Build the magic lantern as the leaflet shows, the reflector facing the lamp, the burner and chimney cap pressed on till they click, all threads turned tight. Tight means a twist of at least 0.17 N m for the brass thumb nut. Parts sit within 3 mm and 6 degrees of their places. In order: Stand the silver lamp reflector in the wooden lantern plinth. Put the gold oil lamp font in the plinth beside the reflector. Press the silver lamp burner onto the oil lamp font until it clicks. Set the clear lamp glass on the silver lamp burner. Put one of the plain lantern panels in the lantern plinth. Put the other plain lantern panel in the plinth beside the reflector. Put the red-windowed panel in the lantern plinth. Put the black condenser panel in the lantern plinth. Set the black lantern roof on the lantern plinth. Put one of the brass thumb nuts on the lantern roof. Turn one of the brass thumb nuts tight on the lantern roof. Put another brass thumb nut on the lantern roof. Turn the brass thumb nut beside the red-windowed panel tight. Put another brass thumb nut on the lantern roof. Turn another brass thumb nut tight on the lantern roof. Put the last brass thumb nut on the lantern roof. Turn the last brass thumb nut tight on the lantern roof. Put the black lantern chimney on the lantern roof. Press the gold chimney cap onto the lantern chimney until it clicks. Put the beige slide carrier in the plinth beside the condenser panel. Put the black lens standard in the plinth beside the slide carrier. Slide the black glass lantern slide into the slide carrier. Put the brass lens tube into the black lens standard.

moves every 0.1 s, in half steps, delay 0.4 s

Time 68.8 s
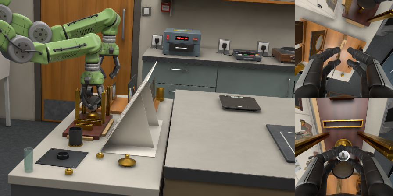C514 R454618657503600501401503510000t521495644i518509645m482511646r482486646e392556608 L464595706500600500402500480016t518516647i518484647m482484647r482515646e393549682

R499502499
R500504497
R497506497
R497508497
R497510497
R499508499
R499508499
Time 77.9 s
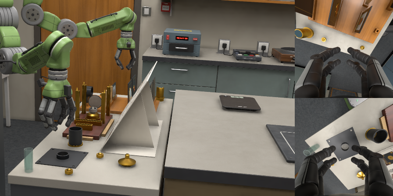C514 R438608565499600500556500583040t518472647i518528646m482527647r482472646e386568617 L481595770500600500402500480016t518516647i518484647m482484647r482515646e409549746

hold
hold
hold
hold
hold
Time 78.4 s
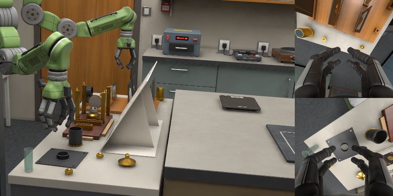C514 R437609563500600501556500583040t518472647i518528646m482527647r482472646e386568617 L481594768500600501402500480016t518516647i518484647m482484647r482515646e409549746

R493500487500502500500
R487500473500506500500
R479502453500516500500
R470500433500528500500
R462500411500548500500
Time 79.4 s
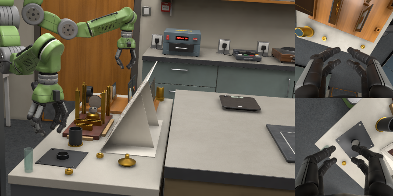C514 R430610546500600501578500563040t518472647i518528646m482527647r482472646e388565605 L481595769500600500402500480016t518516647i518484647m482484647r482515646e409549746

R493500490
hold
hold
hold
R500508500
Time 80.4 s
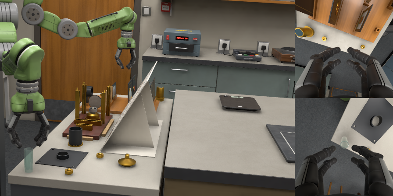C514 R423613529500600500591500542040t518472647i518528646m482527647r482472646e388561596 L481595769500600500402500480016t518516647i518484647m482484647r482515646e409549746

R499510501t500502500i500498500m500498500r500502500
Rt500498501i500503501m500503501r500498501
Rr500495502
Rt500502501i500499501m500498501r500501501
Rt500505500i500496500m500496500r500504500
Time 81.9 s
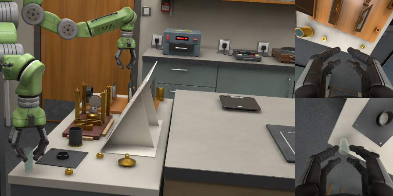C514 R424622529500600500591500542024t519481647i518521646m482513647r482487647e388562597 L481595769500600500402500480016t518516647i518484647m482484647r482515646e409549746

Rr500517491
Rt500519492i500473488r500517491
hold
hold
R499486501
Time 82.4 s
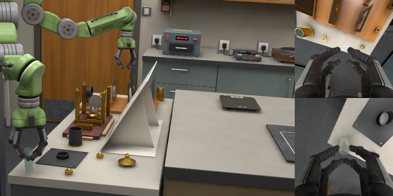C514 R424622529500600500591500542019t519484646i518519646m482505643r482494643e388562597 L481595769500600500402500480016t518516647i518484647m482484647r482515646e409549746

R499470504
R504450518
R513434535
R527428561
R538430586
R548438602
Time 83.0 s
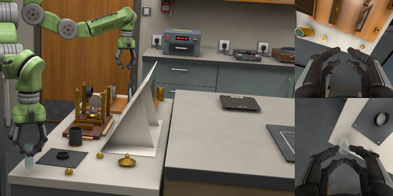C514 R424616530500600500591500542019t519484646i518519646m482505643r482494643e388562598 L481595769500600500402500480016t518516647i518484647m482484647r482515646e409549746

R555448606
R558456609
R556460610
R555462612
R558464612
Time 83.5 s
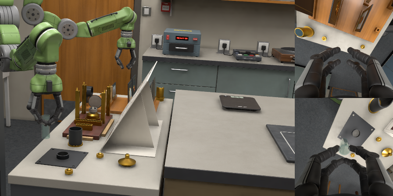C514 R436599553500600499591500542019t519484646i518519646m482505643r482494643e390564609 L481595769500600500402500480016t518516647i518484647m482484647r482515646e409549746

R556466613
R552468615
R548468616
R542468619503502500500
R534468622
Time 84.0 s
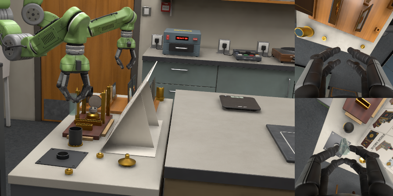C514 R451588583500600499591501542019t519484646i518519646m482505643r482494643e391554622 L481595769500600500402500480016t518516647i518484647m482484647r482515646e409549746

R524470623
R511476627
R498486629e486476534 Le503502500
R484502623e477492531
R474522613e473512527
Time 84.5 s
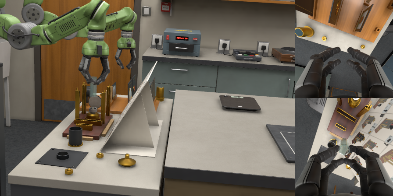C514 R462580615500600499591501541019t519484646i518519646m482505643r482494643e392545631 L481595769500600500402500480016t518516647i518484647m482484647r482515646e409549746

R470550592e472524520
R473570569e472532511 Le503500500
R479580544
R487578524
R493558510
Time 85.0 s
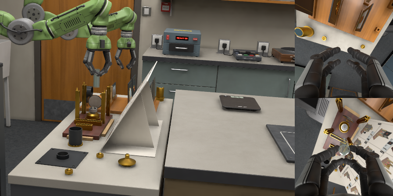C514 R459584646500600499591501541019t519484646i518519646m482505643r482494643e386545639 L481595769500600500402500480016t518516647i518484647m482484647r482515646e410550746

R496536501
R497516500
hold
hold
hold
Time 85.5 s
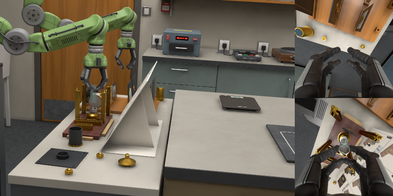C514 R456601653499600500591501541019t519484646i518519646m482505643r482494643e382555640 L481595769500600500402500480016t518516647i518484647m482484647r482515646e410550746

R497506497
R499512496
R499514496
R500512497
R499508499
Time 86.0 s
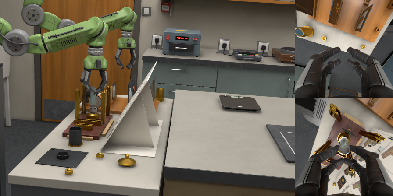C514 R456602653500600500591500541019t519484646i518519646m482505643r482494643e382555640 L481595769500600500402500480016t518516647i518484647m482484647r482515646e410550746

hold
hold
R499498499
hold
hold
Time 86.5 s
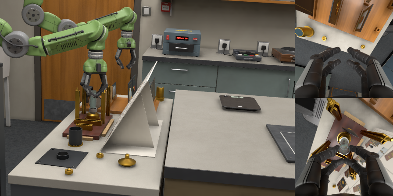C514 R456605653500600500591500541019t519484646i518519646m482505643r482494643e381557640 L481595769500600500402500480016t518516647i518484647m482484647r482515646e410550746

hold
R497498497
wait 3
R499500499
R500500497
R500502497
R499502499
R497502500
R497504500
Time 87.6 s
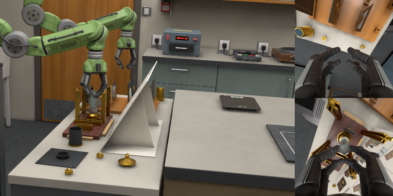C514 R456605652500600500591500541019t519484646i518519646m482505643r482494643e381557640 L481595769500600500402500480016t518516647i518484647m482484647r482515646e410550746

hold
hold
R497500497
hold
hold
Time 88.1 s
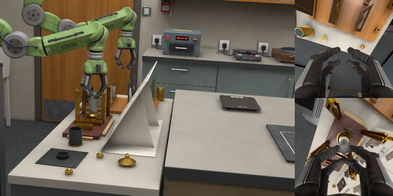C514 R456606652500600500591500541019t519484646i518519646m482505643r482494643e381557640 L481595769500600500402500480016t518516647i518484647m482484647r482515646e410550746

hold
R497502500
R499504499
R499506499
R499504499
R499502499
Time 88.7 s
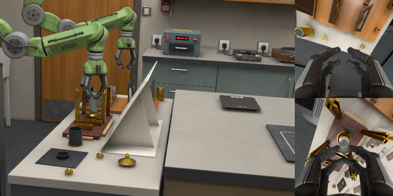C514 R456607652500600500591500541019t519484646i518519646m482505643r482494643e381557640 L481595769500600500402500480016t518516647i518484647m482484647r482515646e410550746

hold
hold
hold
Rt500509497i500486495m500491496r500509496
Rt501500500i500499500m500499500r500501500
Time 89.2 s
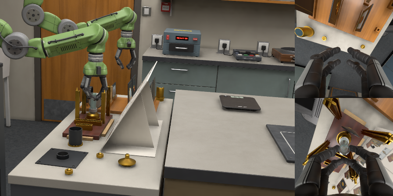C514 R456608652500600500591500541019t519484646i518519646m482505643r482494643e381558640 L481595769500600500402500480016t518516647i518484647m482484647r482515646e410550746

Rt500499500i500501500m500501500r500499500
Rt500499500i500501500m500501500r500499500
Rt499499499i500502499m500502499r500498499
Rt500498500i500502500m500502500r500498500
Rt500493499i500507500m500513501r500488501
Rt500494500m500515503r500486503
Ri500503500m500513502r500488502
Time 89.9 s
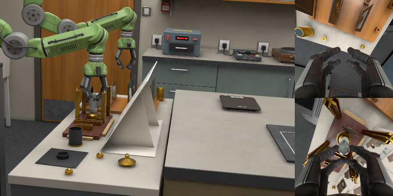C514 R456608652500600500591500541024t519481647i518521646m482507644r482492644e381558640 L481595769500600500402500480016t518516647i518484647m482484647r482515646e410550746

R497496500i500501500m500508501r500492501 L500498497
R497484500i500499500m500505501r500495501 L507496490
R499468499t500496500i500502501m500506501r500494501e504482501 L520494477
R500444497e510468501 L538492462500504500500e513492496
R504428490500502500500m500503500e507480501 L557492449500512500500e547482490
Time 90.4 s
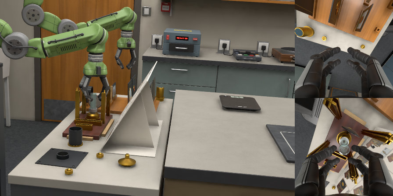C514 R456608652500600500591500541037t519475647i518527646m482522646r482478646e381558640 L481595769500600500402500480016t518516647i518484647m482484647r482515646e410550746

R511430475500504500500i500501500 L575490437500524500500
R523440455499508501500r500499500 L588490424500532500500
R526460427499510501500e527456487 L592492420499534499500e545484486
R523484404500514500500e520472480 L586494422500530497500e575470473
R514508387500520500500 L572496431501520499500
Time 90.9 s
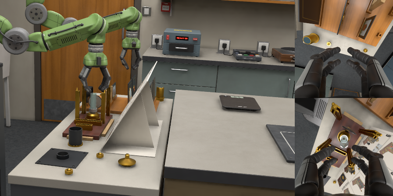C514 R457595651501600500592499540042t519471647i518529647m482529647r482472647e384552639 L492594760499600500401499486016t518516647i518484647m482484647r482515646e420545744

R507526377500524500500 L555496445500510497500
R500542378500526500500 L534498463
R496548383497526500500 L518500479
R493552385496522499500
R495552393497516497500e514516466
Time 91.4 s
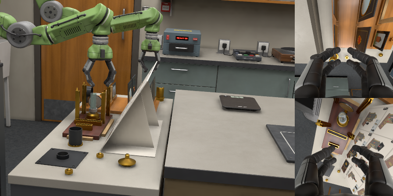C514 R463590627500600501596500527043t519471647i518529647m482529647r482471647e389548634 L515593740499600501401499511016t518516647i518484647m482484647r482515646e440536737

R496546408499512499500e517506469
R497538426499508499500
R502526451
R501514473
R500506492
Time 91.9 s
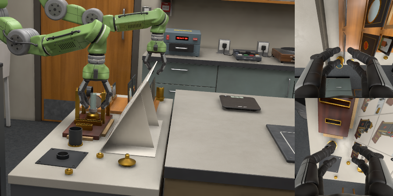C514 R463603595499600501600500507043t519471647i518529647m482529647r482471647e394552625 L519593736500600500401500512016t518516647i518484647m482484647r482515646e441535736

hold
R499498501499502499500
hold
hold
hold
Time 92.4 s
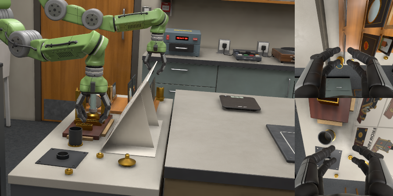C514 R463609585500600501600500505043t519471647i518529647m482529647r482471647e395553622 L519593736500600500401500512016t518516647i518484647m482484647r482515646e441535736

hold
R497498503
hold
R497498503
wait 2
L496506499500500497500
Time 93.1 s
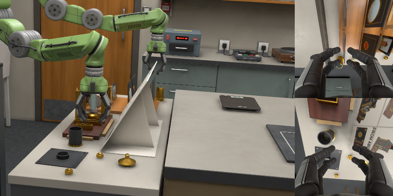C514 R463609586500600500600500504043t519471647i518529647m482529647r482471647e395553622 L519593736500600500401500512016t518516647i518484647m482484647r482515646e441535736

L493516499499500496500
L493530499499498493500
L494540500
L496534501500500497500
L497522500
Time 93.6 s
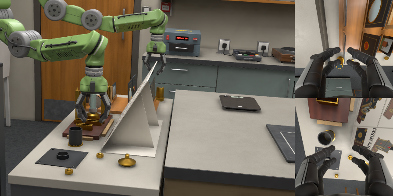C514 R463609586500600500600500504043t519471647i518529647m482529647r482471647e395553622 L519595736502600500401502512016t518516647i518484647m482484647r482515646e440537736

L497510500
L497502500
hold
Lt500496500i500504500m500503500r500498501
Lt500494500i500506500m500506500r500496501
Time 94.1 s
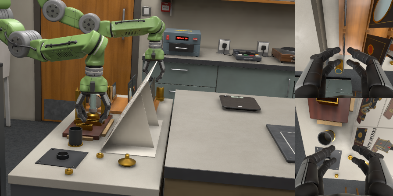C514 R463609586500600500600500504043t519471647i518529647m482529647r482471647e395553622 L518603736504600500401504511016t518516647i518484647m482484647r482515646e438541736

Lt500494500i500506500r500495500
Lt500494500i500506500m500506500r500494500
Lt500494500i500506500m500506500r500494500
Li500506500m500506500r500494500
Lt500493497i500509496m500509496r500492496
Lt500482490i500526485m500525485r500476486
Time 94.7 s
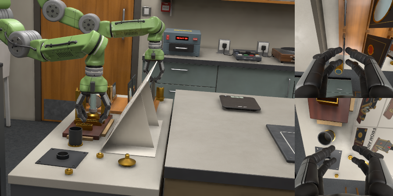C514 R463609586500600500600500504043t519471647i518529647m482529647r482471647e395553622 L518603736504600500401504511003t518509647i518490647m482490647r482511647e438541736

Lt500472481i500538471m500538472r500463473
Lt500469478i500541467m500541468r500460469
Lt500470479r500461470
hold
Lr500462471
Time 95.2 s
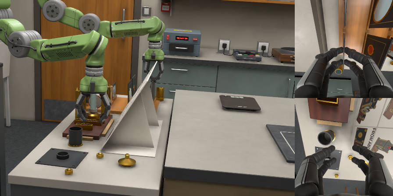C514 R463609586500600500600500504043t519471647i518529647m482529647r482471647e395553622 L518603736504600500401504511000t518505646i518493646m482494646r482506646e438541736

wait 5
L496496501
hold
hold
hold
L497488500
L497476500
L496466501
L493458501
L482450496
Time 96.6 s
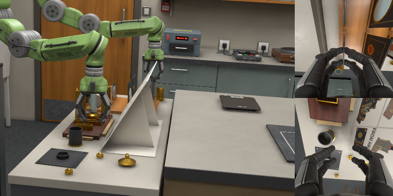C514 R463609586500600500600500504043t519471647i518529647m482529647r482471647e395553622 L518602736504600500401504511000t518505646i518493646m482494646r482506646e438541736

L470444487
L453438467
L444430446
L445430422500500503500
L451438402
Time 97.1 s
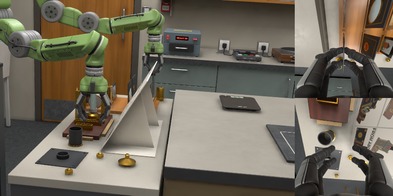C514 R463609586500600500600500504043t519471647i518529647m482529647r482471647e395553622 L516591735505600500401505511000t518505646i518493646m482494646r482506646e435539735

L456450391500500506500
L462460385499500507500
L462468383500498506500
L458474384500498506500
L452476384
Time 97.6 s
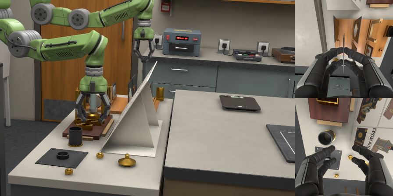C514 R463609586500600500600500504043t519471647i518529647m482529647r482471647e395553622 L503574716505600500401505511000t518505646i518493646m482494646r482506646e426533726

L448480385
L441486390499500501500
L438490398
L442492414e483490463
L449496432499500501500e486496472
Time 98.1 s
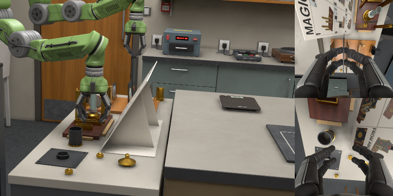C514 R463609586500600500600500504043t519471647i518529647m482529647r482471647e395553622 L492566683501600501401501510000t518505646i518493646m482494646r482506646e422524713

L463500455e492500480
L477500477
L487500493
Lr500462472
L497498503499500501500
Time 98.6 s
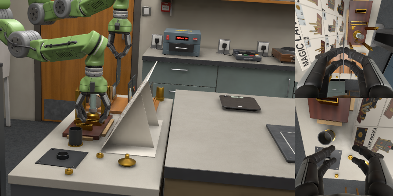C514 R463609585500600500600500504043t519471647i518529647m482529647r482471647e395553622 L477565658501600501401500510000t518505646i518493646m482494646r482506646e417522703

R499498501
hold
hold
hold
L499498504
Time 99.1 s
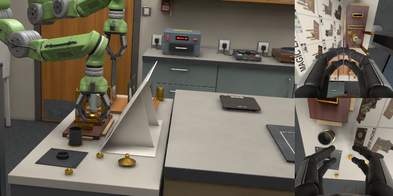C514 R463609586500600500600500504043t519471647i518529647m482529647r482471647e395553622 L475565656500600500401500510000t518505646i518493646m482494646r482506646e416522703

hold
L499500504
hold
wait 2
L484498504
L470498507500502497500
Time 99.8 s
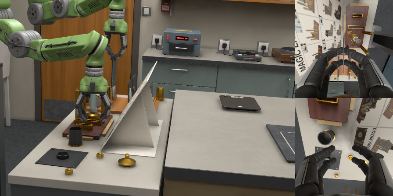C514 R463609586500600500600500504043t519471647i518529647m482529647r482471647e395553622 L475565657500600500401500510000t518505646i518493646m482494646r482506646e416522703

L466506508
L467512507
L480516506500500500500
L494518503
L500512503
